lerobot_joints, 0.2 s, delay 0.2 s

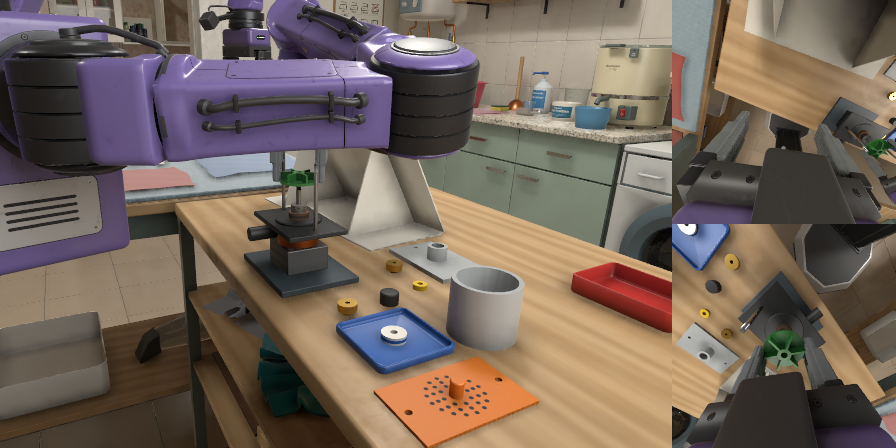R joints 91 44 103 119 -37 -128 -105, 408 -118 163, 0 0 -100, -72 70 0, 56. L joints 155 19 34 94 -3 -89 62, 490 146 259, 0 0 -100, 0 -100 0, 94. Torso joints 671. Base. Camera -65 -711 328, 65 70 -31, 74 -68 2
{"right_j1.pos": 91.5, "right_j2.pos": 44.1, "right_j3.pos": 103.2, "right_j4.pos": 118.8, "right_j5.pos": -36.7, "right_j6.pos": -127.5, "right_j7.pos": -104.7, "right_grip.pos": 59, "left_j1.pos": 154.7, "left_j2.pos": 18.7, "left_j3.pos": 34.2, "left_j4.pos": 94.5, "left_j5.pos": -3.4, "left_j6.pos": -89.5, "left_j7.pos": 61.5, "left_grip.pos": 100, "t1.pos": 670.8, "forward.pos": 0.0, "left.pos": 0.0, "turn_left.pos": 0.0}

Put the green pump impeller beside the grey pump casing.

{"right_j1.pos": 96.0, "right_j2.pos": 50.6, "right_j3.pos": 105.3, "right_j4.pos": 110.8, "right_j5.pos": -27.5, "right_j6.pos": -136.5, "right_j7.pos": -110.9, "right_grip.pos": 49, "left_j1.pos": 154.5, "left_j2.pos": 18.6, "left_j3.pos": 34.2, "left_j4.pos": 94.5, "left_j5.pos": -3.6, "left_j6.pos": -89.3, "left_j7.pos": 61.5, "left_grip.pos": 100, "t1.pos": 672.2, "forward.pos": 0.0, "left.pos": 0.0, "turn_left.pos": 0.0}
